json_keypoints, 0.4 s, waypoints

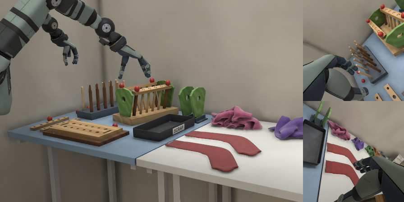R 561 10 287, 0 0 -100, 100 0 0, 81, tips 13 -10 103, 18 89 104, 3 90 105, -11 90 102. L 375 505 293, 0 0 -100, -74 -68 0, 41, tips 13 -12 104, 19 -66 105, 5 -66 105, -9 -33 56. Base. Camera 227 -1532 531, 24 95 -21, 97 -26 -4
{"right": {"points": [561.0, 10.6, 407.0, 510.5, 10.4, 287.1, 611.1, 10.4, 287.0], "thumb": [12.5, -10.3, 103.3], "index": [17.8, 89.0, 104.3], "middle": [3.3, 89.6, 105.3], "ring": [-10.6, 89.9, 102.2]}, "left": {"points": [375.2, 505.4, 412.9, 352.9, 484.8, 292.8, 397.7, 526.1, 292.9], "thumb": [12.7, -12.4, 104.5], "index": [19.5, -65.9, 105.3], "middle": [5.2, -65.9, 105.1], "ring": [-8.5, -33.4, 55.6]}, "base": [0.0, 0.0, 0.000]}

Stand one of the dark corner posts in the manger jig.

{"right": {"points": [562.2, 10.3, 406.4, 511.7, 10.2, 286.5, 612.3, 10.2, 286.4]}, "left": {"points": [409.2, 530.1, 389.0, 397.7, 502.2, 269.0, 421.2, 558.5, 269.1], "thumb": [12.8, -12.1, 104.5], "index": [19.5, -66.1, 105.3], "middle": [5.2, -65.8, 105.1], "ring": [-8.7, -33.4, 55.6]}, "base": [-0.1, -0.1, 0.000]}
